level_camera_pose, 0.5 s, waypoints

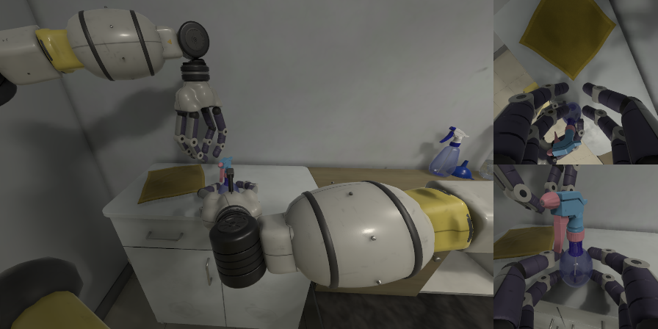R -63 380 516, -15 35 92, 99 0 16, 50, tips 29 -38 234, 29 38 233, -29 44 234, -29 -44 234. L -155 260 608, 0 100 -2, 59 1 81, 30, tips 30 27 234, 29 -28 234, -29 -28 235, -29 28 235. Camera 430, 0 46 89, 100 0 0
R484595379485535592599500516050t500500500i500500500m500500500r500500500 L461565402500600498559501581030t500500500i500500500m500500500r500500500

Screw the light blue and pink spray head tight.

R494593379486535592599500515036t500511497i502485496m502483496r502518495 L454572413500600499473501596030
